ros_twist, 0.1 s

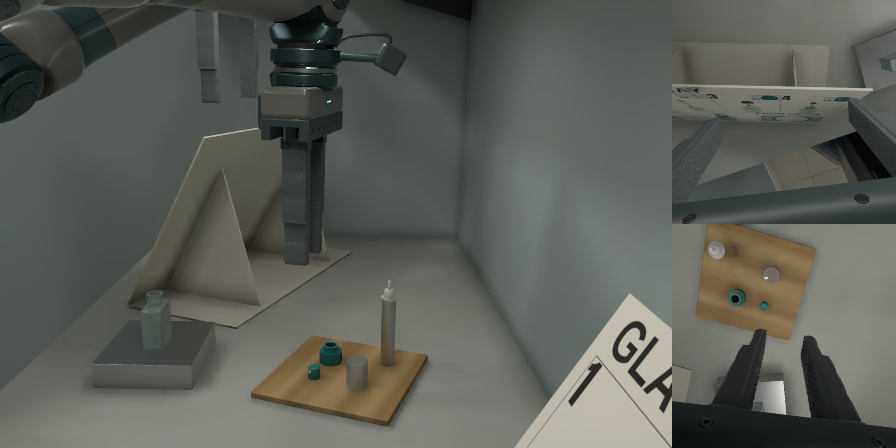R 598 60 175, -1 0 -100, 0 -100 0, 36. L 404 331 319, 0 0 -100, 0 -100 0, 128. Camera 797 -583 367, -24 94 -24, 97 25 1

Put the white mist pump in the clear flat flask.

right_twist: {linear: {x: 0.155, y: 0.186, z: -0.019}, angular: {x: 0.00, y: 0.00, z: 0.00}}
right_gripper: {position: 0.036}
left_twist: {linear: {x: 0.000, y: 0.000, z: 0.000}, angular: {x: 0.00, y: 0.00, z: 0.00}}
left_gripper: {position: 0.128}
